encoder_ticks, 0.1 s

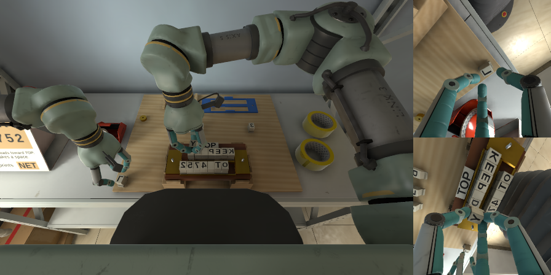R joints 100 4 -92 106 -106 110 72, 342 42 1039, -16 -11 -98, -98 12 15, 18, tips 0 -32 146, 9 5 146, -8 5 146. L joints 107 61 -118 140 -118 92 -140, 311 271 960, -7 0 -100, -98 17 7, 27, tips 0 39 148, 11 -7 147, -12 -6 146. Torso joints 399. Base. Head 0 54. Camera 99 4 1424, 58 0 -81, 0 -100 0
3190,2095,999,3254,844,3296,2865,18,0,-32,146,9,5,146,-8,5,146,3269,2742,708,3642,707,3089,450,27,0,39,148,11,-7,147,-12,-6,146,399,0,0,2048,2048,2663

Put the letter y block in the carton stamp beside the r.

3187,2036,985,3209,836,3282,2814,4,0,-23,143,5,0,143,-5,0,144,3269,2740,708,3642,706,3091,452,27,0,39,148,11,-7,147,-12,-7,146,399,0,0,2048,2049,2663
